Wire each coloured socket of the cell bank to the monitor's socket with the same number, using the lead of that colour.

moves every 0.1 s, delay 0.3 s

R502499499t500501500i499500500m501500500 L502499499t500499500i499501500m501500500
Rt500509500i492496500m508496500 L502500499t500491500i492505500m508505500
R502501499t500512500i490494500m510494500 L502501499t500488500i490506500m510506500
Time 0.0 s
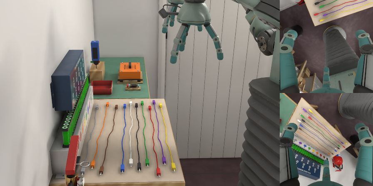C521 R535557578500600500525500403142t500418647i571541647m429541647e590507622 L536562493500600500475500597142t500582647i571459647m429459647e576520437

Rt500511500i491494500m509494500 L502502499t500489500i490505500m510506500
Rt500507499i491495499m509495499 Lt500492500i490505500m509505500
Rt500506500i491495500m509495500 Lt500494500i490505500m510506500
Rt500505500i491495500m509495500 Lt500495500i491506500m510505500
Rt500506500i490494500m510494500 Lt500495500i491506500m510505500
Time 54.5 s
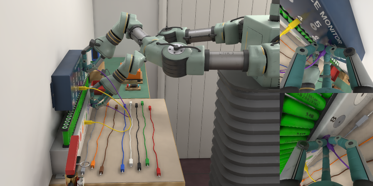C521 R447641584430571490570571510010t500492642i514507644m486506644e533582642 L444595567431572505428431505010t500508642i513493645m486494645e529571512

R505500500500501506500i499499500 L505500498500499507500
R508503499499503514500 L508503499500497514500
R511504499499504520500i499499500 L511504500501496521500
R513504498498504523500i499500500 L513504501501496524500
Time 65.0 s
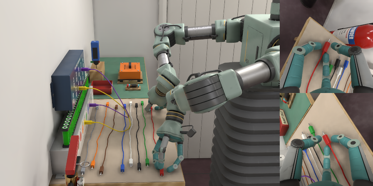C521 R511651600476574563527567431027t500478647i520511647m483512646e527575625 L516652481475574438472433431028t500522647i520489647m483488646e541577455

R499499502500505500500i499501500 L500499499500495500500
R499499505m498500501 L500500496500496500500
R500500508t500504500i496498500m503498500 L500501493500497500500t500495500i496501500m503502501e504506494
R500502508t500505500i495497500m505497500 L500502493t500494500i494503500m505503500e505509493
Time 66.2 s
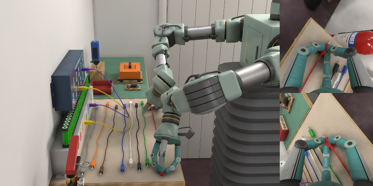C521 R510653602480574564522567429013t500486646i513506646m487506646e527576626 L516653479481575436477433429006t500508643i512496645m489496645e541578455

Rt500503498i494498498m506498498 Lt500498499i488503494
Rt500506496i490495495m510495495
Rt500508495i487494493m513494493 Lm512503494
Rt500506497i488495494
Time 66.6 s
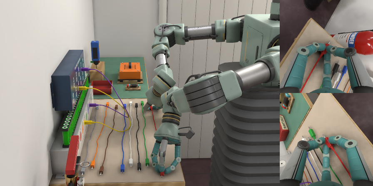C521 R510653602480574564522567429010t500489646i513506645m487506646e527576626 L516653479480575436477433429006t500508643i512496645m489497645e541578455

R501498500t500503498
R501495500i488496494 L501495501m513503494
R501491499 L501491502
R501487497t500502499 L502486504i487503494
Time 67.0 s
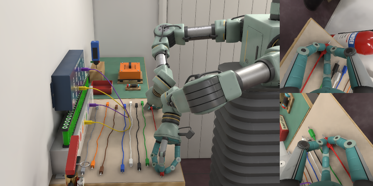C521 R510653602480574564522567429005t500493643i512505645m489504645e527576626 L516653479480575436477433429006t500508643i512496645m489496645e541578455

R502485494m513497494 L502484507
R502487494i487497494 L502487506t500499499i487502494
hold
hold
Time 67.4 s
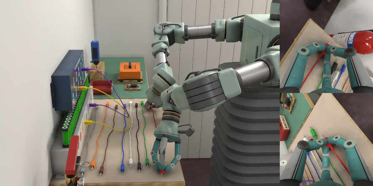C521 R510650602480574564522567429005t500493643i512504645m489504645e527573626 L516650480480575436478433429006t500508643i512496645m489496645e540575455

Lm513502494
hold
Rm513497493 Lt500499500
hold
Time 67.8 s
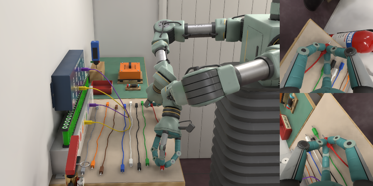C521 R510648600480574564522567429005t500493643i512504645m489504645e526571624 L516648480480575436477433429006t500508643i512496645m489496645e540574456

Rt500501500i486498493
R501499501 L501499503i486502493
Rm513498494 Lm513503493
hold
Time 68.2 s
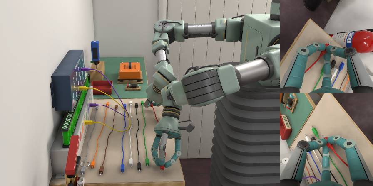C521 R510648601480574564522567429005t500493643i512504645m489504645e526571624 L516648480480575436477433429006t500508643i512496645m489496645e540574456

L501498501
Rm514498493
Li486501493
Ri485498493
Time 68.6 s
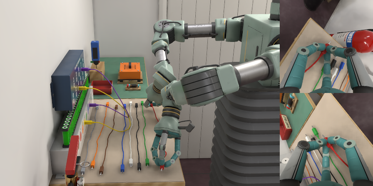C521 R510648601480574564522567429005t500493643i512505645m489505645e526571625 L516648481480575436477433429006t500508643i512496645m489496645e539574457

R501498501m514497493 L501498501500501500500m513502493
R501497501500497500500i485498492 L501497501500503501500
R501496501500494500500e501505505 L501496501500506501500
R501495500500489501500t501500500e502506509 L501495502500510501500
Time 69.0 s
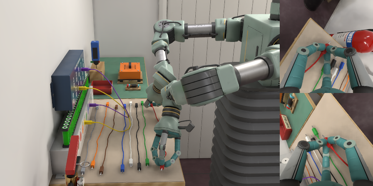C521 R510648601480574564522567429005t500493643i512505645m489505645e526571625 L516648481480575436477433429006t500508643i512496645m489496645e539574456

R502493499500486501500 L501493503500514500500
R501490497500482501500 L500490505500518500500i485501493
R499487493501479501500 L498489507499521500500
R495482487501477501500m514497492 L495488508499522501500m514502493
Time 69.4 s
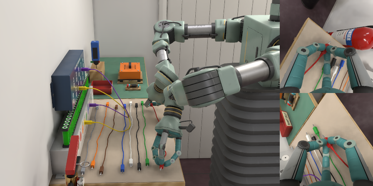C521 R510647601474574562529567432005t500493643i512505645m489505645e527572627 L515647481474575439471433431006t500508643i512496645m489496645e541574454

R489475480501476501500 L488486510499523501500t500501500e511512485
R483467473500476501500t500499500 L481483512500523501500
R479462467501476501500e499496498 L476481514500523501500e510510489
R476458462501477501500 L473480516500523501500e509510490
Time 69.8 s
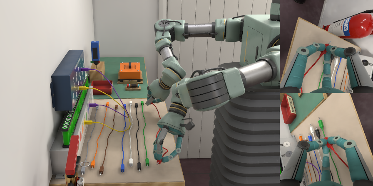C521 R508642597458573554544568441005t500493643i512505645m489505645e527570629 L513644484459574446456433441006t500508643i512496645m489496645e543575450

R475456459501477501500t500500501m514498493 L472479517500522501500
R475455457500478501500 L472479517500522501500
R477455456500478501500i485499492 L473479518499522501500
R479455456500478502500 L474479520499522501500
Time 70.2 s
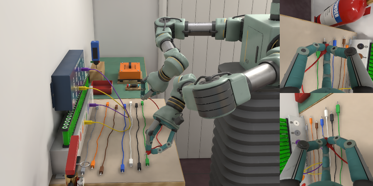C521 R499629584445572542557569456005t500492643i512505645m489505645e527568627 L504638489447574459442432454006t500509643i512496645m489496645e546578446

R480455455500478502500t500499500i484498492e498507486 L475480521499522501500e502500498
R481455454500477502500e498511484 L476480521500522501500e502500499
R481457453501477501500e498513481 L477481522500522501500e502498497
R481459453501477501500e498515478 L477482522500522501500
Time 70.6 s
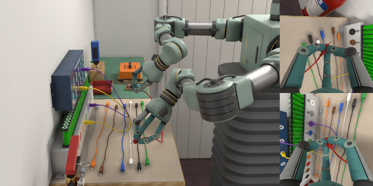C521 R491615569436572527566570472005t500493644i512505645m489505645e526566623 L494631495438573472433432470006t500509643i512496645m489496645e548578445

R480460451501477501500 L477484523500522501500
R478462450500477501500 L475486524500523501500t500500501
R474469451500478502500 L473494525500522501500i485502492
R468479452500479502500t500499501 L468501525500521501500
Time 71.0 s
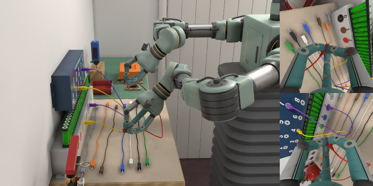C521 R484601552430571510570570490006t500492644i512505645m489505645e525569616 L486626503432573488428431487006t500509643i512496645m489496645e548577444

R460494460500483502500 L463512522500517501500
R454512471500488501500 L460524517499511501500
R453525484 L461532512499506501500
R457531492 L465534508
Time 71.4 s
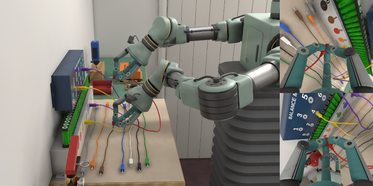C521 R474593536429571494570571507006t500492644i512505645m489505645e525574605 L475626511431572505428431504006t500508644i512496645m489496645e547578446

R464528496 L472530505500501500500
R472523498 L479523504
R482515499 L486515502
hold
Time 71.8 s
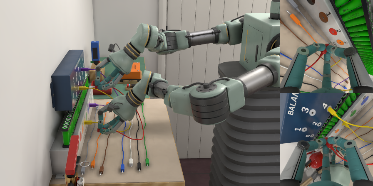C521 R459602531430571490570571511006t500491644i512505645m489505645e526579599 L462637514431572508428431509006t500508644i512496645m489496645e544584452

R498502501 L498502501
hold
hold
hold
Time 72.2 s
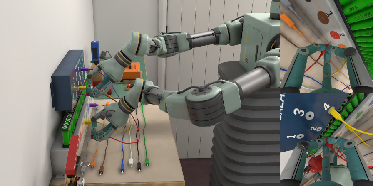C521 R454606530430570490569571511006t500491644i512505645m489505645e527580597 L459641514431572508428431508006t500508644i512496645m489496645e543587455

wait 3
R502498502
hold
Lt500501500
hold
hold
R498499502 L497498501
R494499502500500501500 L493498501500499501500
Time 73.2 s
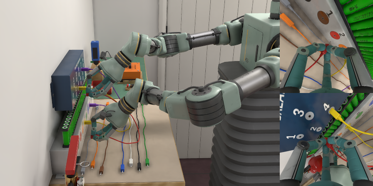C521 R454606530429570490569571511006t500491644i512505645m489505645e527580598 L459641514431572508428431508006t500509643i512496645m489496645e543587455

R491499502500501501500 L490497501
R490498502 L490497501
R492498502 L492497500
R493498501 L493498500
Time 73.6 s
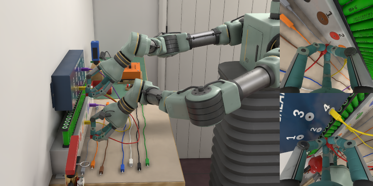C521 R452607530429570490569572510006t500491644i512505645m489505645e527580597 L457641514431572508429430508006t500509643i512496645m489496645e542587456

R495498501 L494498501
R495498501 L494498501
hold
hold
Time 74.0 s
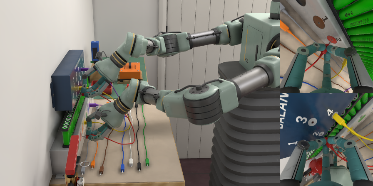C521 R449607530429570490569572510006t500491644i512505645m489505645e527579595 L454641514431572508429430508006t500509643i512496645m489496645e541586458

hold
hold
hold
hold
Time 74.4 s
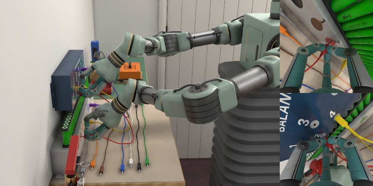C521 R448606530429570490569572510006t500491644i512505645m489505645e527579595 L453641514431572508429430508006t500509643i512496645m489496645e541586459

hold
R500499502
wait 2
Ri484498492
hold
Rm514498494
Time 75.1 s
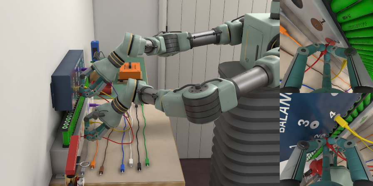C521 R448607530429570490569572510006t500491644i512505645m489505645e527579595 L452641514431572508429430508006t500509643i512496645m489496645e541586459

Rt500503499i481497490m517496491 Lt500498499i483502491m516504491
R500499501t500506497i478495487m520495489 L499499501t500495498i479504489m519506489
R499499501m521494488 L498499501i479504488m520506489
R497499501 L496499501t500496498
R495499502 L495498501m520506488
R493499503m521494487 L493498500m521506488
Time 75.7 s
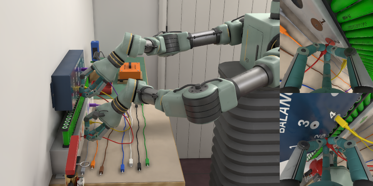C521 R447607530429570490569572510005t500493644i511505645m489505645e527579594 L452641514431572508429430508005t500507643i511496644m489496645e541586459

R493500503 L492498500
R495500502i478494487m521494488 L493499500t500498499m521505488
Rt500502499i479495488m520494489 Li480506488
Ri479495487 Lt500499500
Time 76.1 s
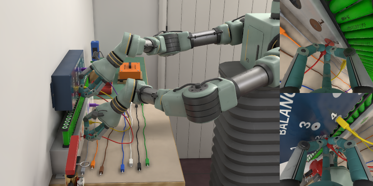C521 R446606530429570490569572510004t500494643i511506644m489506645e527578593 L451640514431572508429430508004t500506642i511495644m489496645e540586460

hold
hold
hold
R499499502t500501500i489497495m511497495 L499499500i489503495m511503495
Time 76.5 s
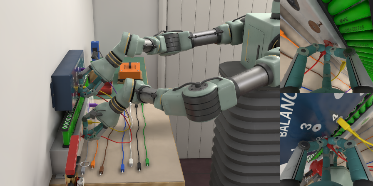C521 R446606530429570490569572510004t500494643i511506644m489506645e527578593 L451640514431572508429430508004t500506642i511494644m489496645e540586460

R500499502t500499500i499500500m501500500 L500498501t500501500i499500500m501500500
Rt500498500i501501500m499501500 Lt500502500i501499500m499499500
Rt500497500i502501500m498501500 Lt500503500i502499500m498499500
Rt500496500i502501499m498501499 L502499501t500503500i502499499
Ri502501500 L503498501
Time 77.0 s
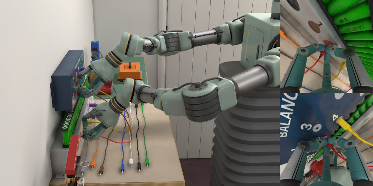C521 R445606530429570490569572510007t500494643i512507645m487507646e527578593 L450640514431572508429430508007t500507642i512493645m487495645e540586460

Ri501500500m499501500 Lm499499500
R504498502500500502500i499499500m500501500 L503498501500500502500i499500500
R506500502499501508500 L505500501500498508500t500502501
R509502502499503514500 L508502502501496515500t500505502i501499501m499498500
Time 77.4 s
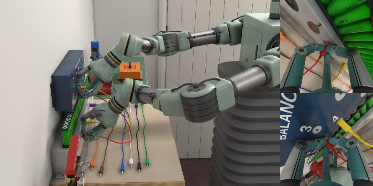C521 R445607531429570490569572510013t500490643i514508644m485508645e527578593 L450640514431572508429430508011t500510642i514492644m486494645e540586460

R512504501498504520500 L511504502501494521500t500507503i502499502m499498501
R513504501498504522500 L512503503501494524500m499498501
R513504501498504523500 L513503502501494524500t500504502i502499501
R513504502498504523500t500499500m501499500 L512502502501494525500
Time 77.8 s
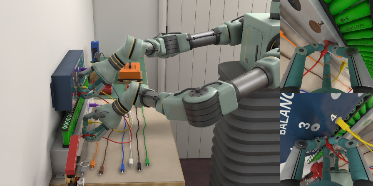C521 R447607531421560492560580508012t500490643i513507644m485508645e527582597 L452641514422562505438422505016t500514644i514492645m485492645e543592458

R513504501498504523500 L512503502501494525500t500502501m499499500
R512504501498504522500 L511503503501495524500
R509502501498503516500 L508502503501496517500
hold
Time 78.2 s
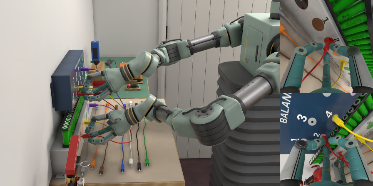C521 R450608531407537495537593503012t500489643i513507644m486508645e529592600 L455642514408539500461408500020t500518646i516491646m484491646e549605458

Rt500497502i501501501m499501501
Rt500497504i500501503m501500502 Lt500496500i497501500m503501500
Rt500499503i499500502 Lt500495500i496502500
Rt500502502i497499501m503499501 Lt500495500m504502500
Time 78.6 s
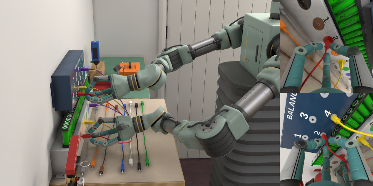C521 R452609531403524497524597501014t500487644i513507645m485508645e531597600 L456642514403525497475403498021t500519646i516491646m483491646e552612459

Rt500504500i495497500m505498500 Lt500495500i496502500m504502500
Rt500501499i499499499m502499499 Lt500496500i496502500
Rt500506497i493496496m507496496 Li496502500m504502500
Rt500506497i493496496m507496496 Lt500497499i497502499m503502499
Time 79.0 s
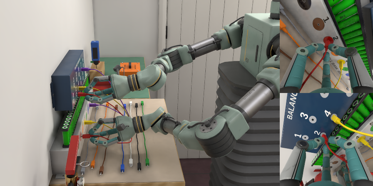C521 R452609531403524497524597501010t500488647i511507647m488507647e531597600 L456642514403525496475403499012t500513647i512493646m487493646e552612460

Rt500506498i493496497m507496497 Lt500490495i488507493m512507493
Rt500505498i493496497m507496496 Lt500487493i485509490m515509490
R499499501t500505498i492496496m508495496 L499499500t500492496i489507493m511506494
R497499501t500506497i491495495m510494495 L497500500t500492496i488507493m511506493
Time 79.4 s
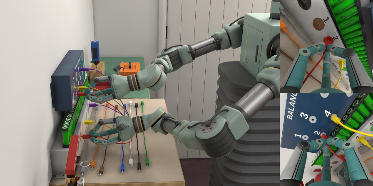C521 R452609531403524497524597501002t500492645i508504645m491505645e531597600 L456642514403525496475403499003t500508646i508495646m491495645e552612459

R494498501t500506497i490495494m511494494 L494499500i489507493
R492498502t500507496i489494493m512493493 L491499500t500491495i488507492m512507492
R489499503t500508496i488493493m513493492 L489498499i487508491m513507492
R487499504i487493492m514492491 L487498499t500491495i486508491m514508491
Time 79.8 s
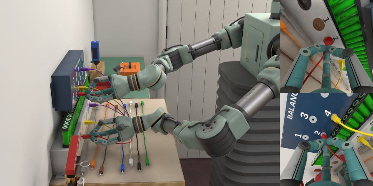C521 R452608531403524496524597501001t500493645i507504645m492505646e531597600 L456642514403524496476403499000t500506645i508495645m492496645e552612460

R486499505t500509495i486492491 L485497499t500491495
R487499504t500510495m515491490 L484497499t500490495i484509490m516509490
R487500505t500510494i485491489m516490489 Lt500489494i483510489m516509489
R487500505 L488497499
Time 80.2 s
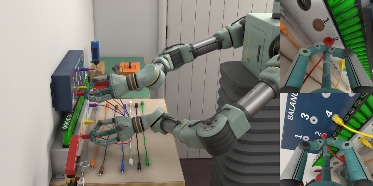C521 R451608531403524496524597501000t500494644i507504645m492505645e531596599 L455642514403525497475403499000t500505644i508495645m492495645e551611460

Rt500511494i484490489m517489489 L488498499t500490494i484510489
Rt500512493i482489488m519488487 Lm516510490
Rt500513493i481488487m520487486
Rt500513492i480488486m521487485
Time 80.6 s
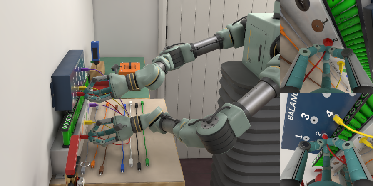C521 R450608531403524496524597501000t500495644i507505644m492506645e531595599 L455642514403525497475403499000t500505644i508495645m492495645e551611461

R491500505t500511493i482489488m519488487 L492498500t500492495i485510490m515509491
R498499503t500504498i491494495m511493494 L499498501t500499499i492505496m508505496
R501499502t500492502i503501501m498500500 L502498501t500509502i503499501m497499501
R502499502t500489503i508504502m494502502 L502498501t500512503i507497502m494497502
Rt500488503i508505502m493503502 Lt500512503i507496502m493496502
Rt500487504 Li505497501
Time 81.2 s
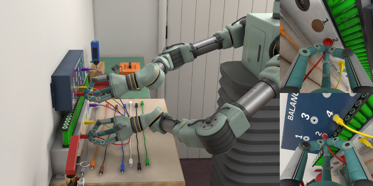C521 R450608531403524496524597501001t500494644i508504645m491506645e531596599 L455642514403525497475403499002t500507644i509495645m491495645e551611460

Rt500490503i502501501m498501501 L504497501t500502500i502499500m498499500
Rt500499500 Lt500499500
R505496501t500498500i503502500m497502500 L505497501t500503500i503498500m497498500
R508496501t500499499 L508496501
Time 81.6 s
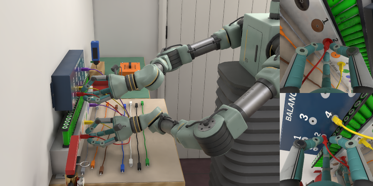C521 R450608531403524497524597501020t500480647i515509647m485508647e531596600 L454642514403525497475403499020t500518647i515491647m485491647e551612460

R512494502500500498500 L512494501500500498500
R514490502500500495500 L514489502500500495500
R518483502500500491500 L517483501500500491500
R522476502501500486500 L521475502500500487500
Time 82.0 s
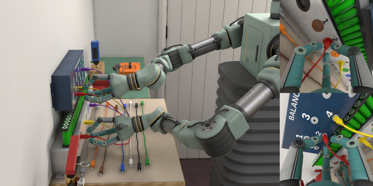C521 R452607531403524497524597501025t500479647i518510647m482510647e531597600 L457641514403525496475403499025t500521647i518490647m482490647e552612459

R529469503501501482500e496486493 L528468501501500482500
R535464504500501478500e496484488 L535463501501500478500e491470487
R539466513500504477500 L538462499501497477500e488468492
R541474526499507478500 L540465495502492478500
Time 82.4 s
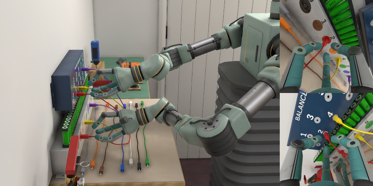C521 R459602531407537497537593502026t500478647i518511647m482510647e530595600 L463635514407537496463407498026t500521647i518489647m482489647e552607455

R539487540499511481500e502505499 L537472491502487481500
R534499549498514485500e499502515 L532479488502484485500
R528506554499517490500e491481537 L527486487502482489500
R525513557499518492500e487459556 L524491487502480492500
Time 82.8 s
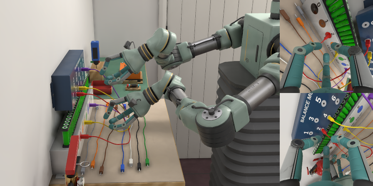C521 R472593538419559502559581498026t500478647i518511647m482510647e530594596 L476625512420559492442419492026t500521647i518489647m482489647e549599452

R524518561499520494500e487439567 L523496486502478493500
R524523564499521494500e493434566 L522498486502478495500
R524527565499521495500e500439557 L521500487501478496500e489481505
R523528564499521495500e505448547 L521502488501478497500e486467504
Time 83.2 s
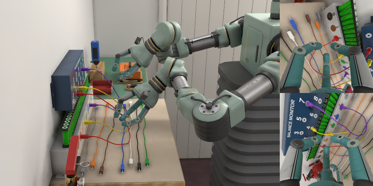C521 R480597555427567515565574485026t500478647i518511647m482510647e527584612 L484622507430568478436427477026t500521647i518489647m482489647e546596455

R523529562499521496500e508463541 L521504488501478497500e484457505
R523530561498521497500 L522505488501478497500e485452505
R524531559499520497500 L523506488501478498500e486452509
R525533557499520497500 L525507489501478498500e487454513
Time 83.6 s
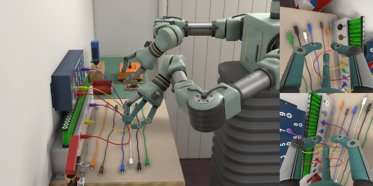C521 R487606577435570530563571469026t500478647i518511647m482510647e527564629 L491623502440571463441430461026t500521647i518489647m482489647e542587456

R525534556499520497500 L526510491501478498500e488460517
R525536554499520498500 L526512493501478498500e489466518
R524539551499518498500 L525516494501479498500
R522545545499516498500 L522524496501481498500
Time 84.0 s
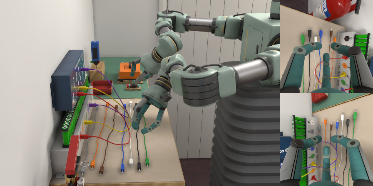C521 R495618596446573542556569454026t500478647i518511647m482510647e531563640 L499626498452573451451431447026t500521647i518489647m482489647e538571459

R517550536500513498500 L517533497501484498500
R508552522500509499500 L508541498
R500549510 L500543498e501541505
R493539502 L494538498e504543501
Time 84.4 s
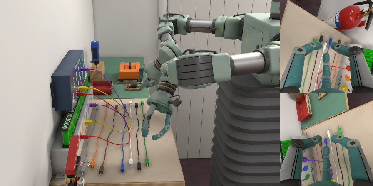C521 R502632612456574551548567443026t500478647i518511647m482510647e534569649 L507633497466574442463433436026t500521647i518489647m482489647e535566465

R491528500 L491529498e505537500
R493519500 L493520498
R498515501500500500500 L497515498
R501510501500501500500 L501510499500499500500
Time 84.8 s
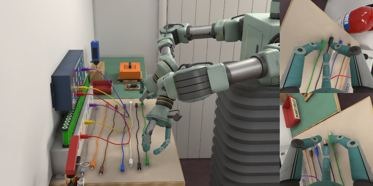C521 R500648615459574553546567442026t500478647i518511647m482510647e536581650 L505648496469574441465433434026t500521647i518489647m482489647e535578466

R504506500500503500500 L503507499
R506503500500504500500 L503503500
R507501499500505500500 L504501500500499501500
R508499499500505500500 L505499500
